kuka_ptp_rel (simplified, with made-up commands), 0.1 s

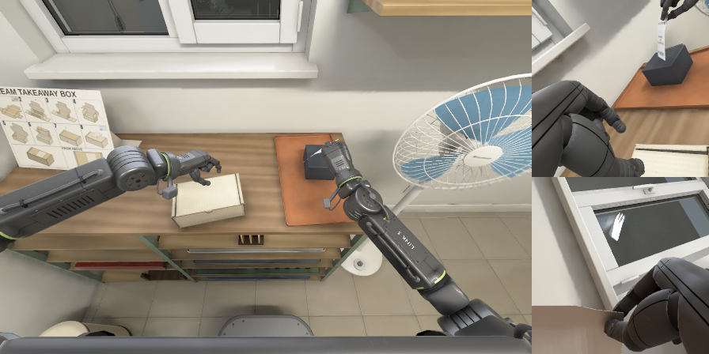R joints 8 35 -26 112 -50 -18 53, 578 -180 972, 92 -6 -40, 37 52 77, 0, tips 13 33 103, 14 42 105, 5 38 53, -8 36 47, -18 35 43. L joints 50 66 -65 122 62 -34 21, 483 146 958, 14 -29 -95, -75 60 -30, 19, tips 12 -17 105, 13 -61 105, 6 -37 63, -8 -34 55, -18 -32 50. Torso joints 739. Base. Head 0 52. Camera 128 0 1403, 62 0 -78, 0 -100 0

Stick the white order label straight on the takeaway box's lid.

R: PTP_REL {A1 -0.66, A2 -3.30, A3 -1.28, A4 1.02, A5 -2.24, A6 -4.78, A7 -2.38}
R: SET_thumb({thumb_x 0.0, thumb_y -1.1, thumb_z 0.3})
R: SET_index({index_x -1.0, index_y 1.0, index_z 1.1})
R: SET_middle({middle_x 0.0, middle_y 0.0, middle_z 1.1})
R: SET_ring({ring_x 0.1, ring_y -0.4, ring_z 1.1})
